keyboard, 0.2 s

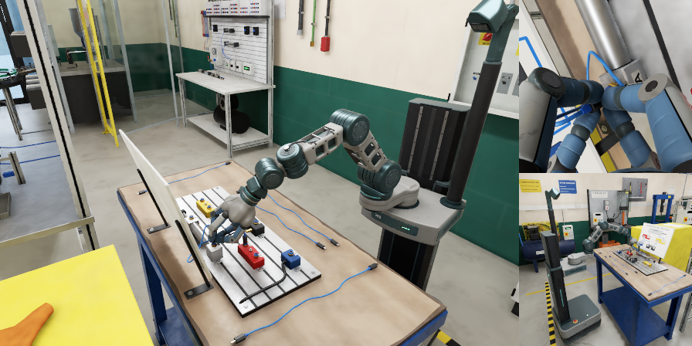R -134 615 832, -61 79 -5, 60 42 -68, 6, tips 0 -15 154, 7 0 152, 0 9 153, -20 0 157. Base. Camera 706, 0 43 90, 100 1 0

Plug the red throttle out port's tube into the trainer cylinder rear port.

> d1 f2 j1 x6 thumb 0 6 -6 index -6 0 -10 middle 0 -7 -11 ring 6 0 -12
